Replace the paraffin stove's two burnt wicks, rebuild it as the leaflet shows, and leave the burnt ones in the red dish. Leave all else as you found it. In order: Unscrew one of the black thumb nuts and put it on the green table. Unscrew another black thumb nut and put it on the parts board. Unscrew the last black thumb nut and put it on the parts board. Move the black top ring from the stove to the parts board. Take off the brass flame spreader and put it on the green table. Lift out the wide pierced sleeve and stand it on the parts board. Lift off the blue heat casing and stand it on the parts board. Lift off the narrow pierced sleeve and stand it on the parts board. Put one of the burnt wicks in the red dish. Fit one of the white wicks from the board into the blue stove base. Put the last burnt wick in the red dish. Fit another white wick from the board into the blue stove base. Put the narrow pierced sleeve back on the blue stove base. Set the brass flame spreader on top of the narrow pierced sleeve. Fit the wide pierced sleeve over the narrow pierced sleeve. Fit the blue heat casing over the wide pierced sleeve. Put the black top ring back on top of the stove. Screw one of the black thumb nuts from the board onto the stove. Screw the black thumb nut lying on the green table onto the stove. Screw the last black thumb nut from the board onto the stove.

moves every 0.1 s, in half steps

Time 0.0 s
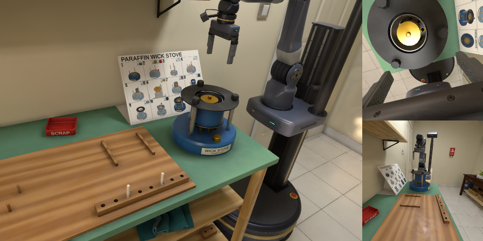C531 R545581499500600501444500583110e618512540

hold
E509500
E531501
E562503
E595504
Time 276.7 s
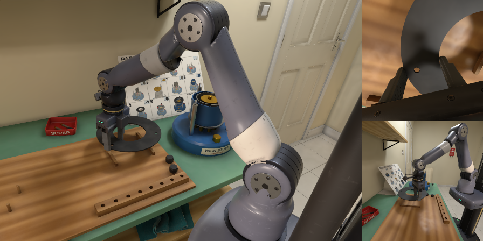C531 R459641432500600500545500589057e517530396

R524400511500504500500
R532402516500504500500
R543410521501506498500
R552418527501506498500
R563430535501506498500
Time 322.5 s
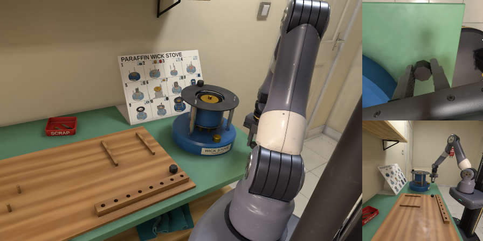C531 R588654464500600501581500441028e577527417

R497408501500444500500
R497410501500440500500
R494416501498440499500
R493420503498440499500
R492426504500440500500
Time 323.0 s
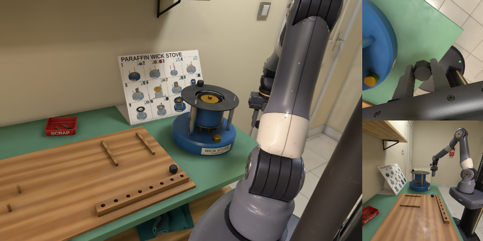C531 R587630464500600500600500494028e573518402

R491432506500440500500
R490436508500442500500
R486438510500440500500
R478436515500440500500
R472434520500440500500
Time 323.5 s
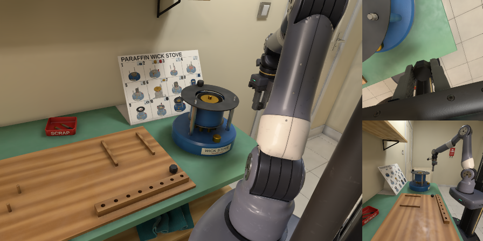C531 R583612468500600500587500550028e570515394

R466444526500440500500
R463464531500442500500
R456480533500440500500
R456494533500442500500
R457500532500442500500
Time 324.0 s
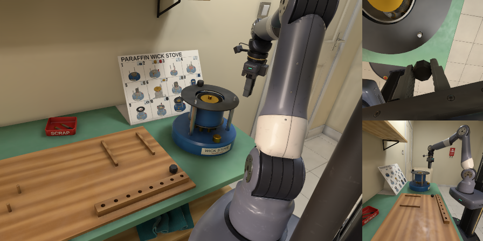C531 R572605476500600500546500589028e567516397

R461502530500440500500
R469500525502444501500
R471502522502450501500
R472506520500468500500
R475510520
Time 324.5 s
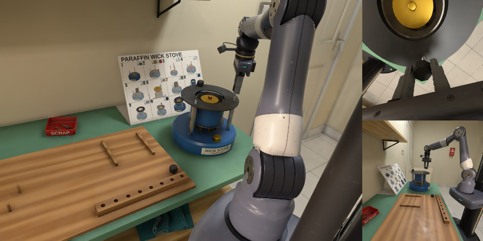C531 R563607483500600499506501600028e565518403

R485506512
R495500504502500501500
hold
hold
hold
R501500498
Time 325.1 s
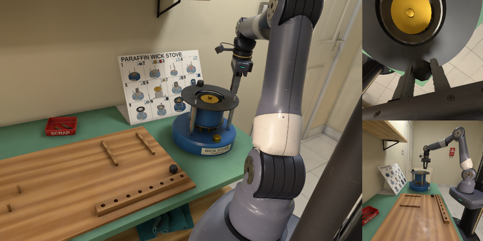C531 R562607484500600500506500600028e564519405

R502504497
R505506496
R507508497
R507508497
R505508496
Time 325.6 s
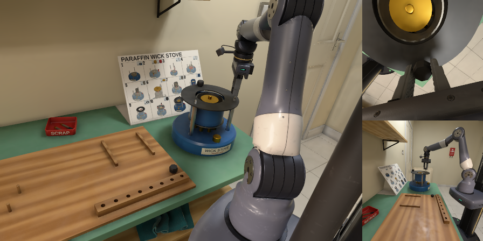C531 R563609484500600500506500600028e564519405

R506508494
R508508496
R504508498
R501510498
R500510500
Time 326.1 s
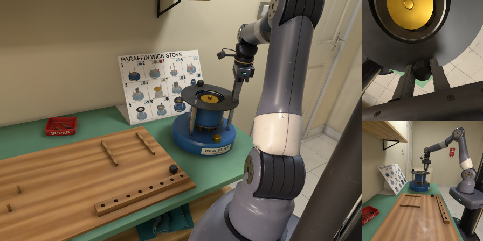C531 R564612483500600500506500600028e565519405

R500510500
R498510499
R498510499
R500510500
R500506500
hold
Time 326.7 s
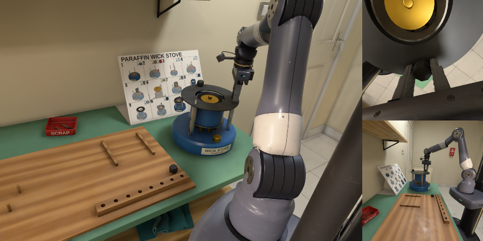C531 R564615483500600500506500600028e565520407

R500500500
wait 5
R500500500500544500500
R500500500500586500500
R500500500500600500500
R500500500500602500500
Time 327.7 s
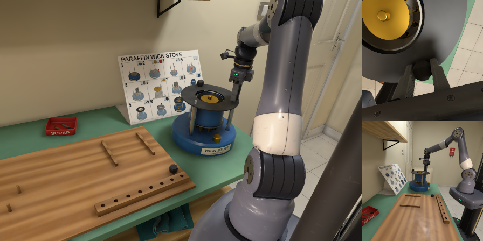C531 R564615483500600500554500584028e565520406

R498500499500600500500
R498500499500600500500
R498500499500600500500
R498502499499600502500
R498502499499602502500
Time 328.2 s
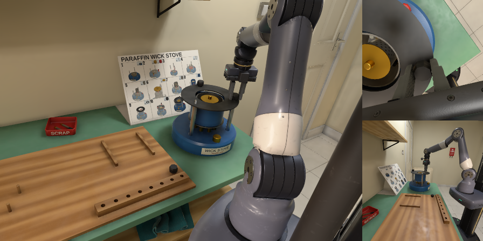C531 R564615483500600500600500504028e565520406

R498502499500602500500
R498502499499600502500
R498502499499602502500
R498502499500602500500
R498502499502600501500
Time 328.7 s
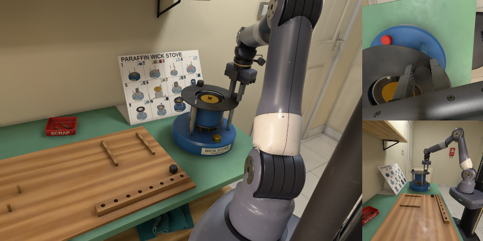C531 R564615483501600500560499420028e565520407

R498502499502600501500
R497502501499602502500
R497502501501602503500
R497502501502602501500
R497502501500600500500
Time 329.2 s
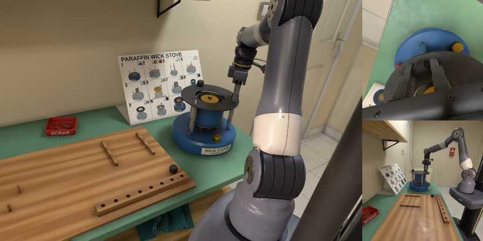C531 R564615483500600500468500405028e565520407

R497502501500602500500
R497502501500602500500
R497502501500594500500
R497502501500566500500
R497502501500536500512
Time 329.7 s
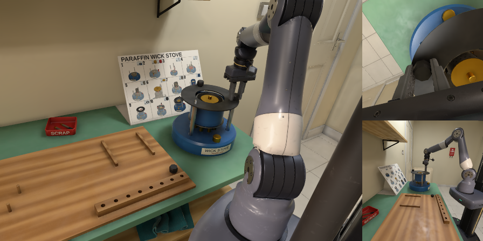C531 R564615483500600500408500462028e565520407

hold
R497502501500504500500
hold
hold
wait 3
R502498497
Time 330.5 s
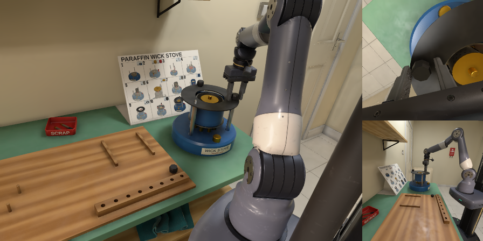C531 R564615483500600500405500469040e565520407

hold
hold
R500500500
hold
R500498500500492500500
R501498498500454500500
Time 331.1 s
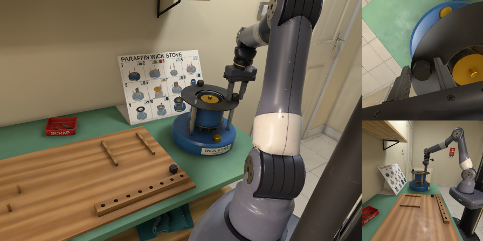C531 R564615483500600500408500461040e565520407

R501498498500414500500
R501498498500396500500
R500498500500392500500
R500500500500394500500
R499500497500394500500
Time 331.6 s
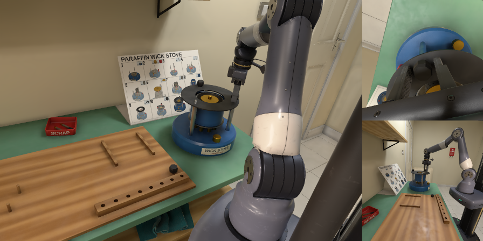C531 R564615483500600500481500402040e565520407

R499500497500394500500
R500498500500392500500
R500498500500392500500
R501500498500392500500
R501500498500392500500
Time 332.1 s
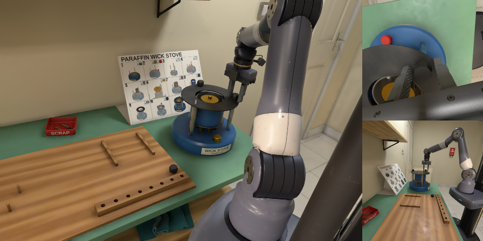C531 R564615483500600500574500433040e565520407

R500498500500392500500
R500498500500392500500
R501500498500394500500
R501500498500394500500
R498500499500394500500
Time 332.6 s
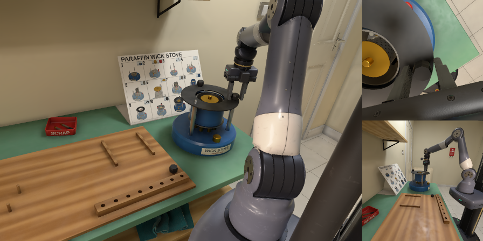C531 R565615483500600500596500528040e565520407

R498498499500392500500
R500498500500392500500
R501500498501392498500
R501500498501394498500
R500498500500394500500
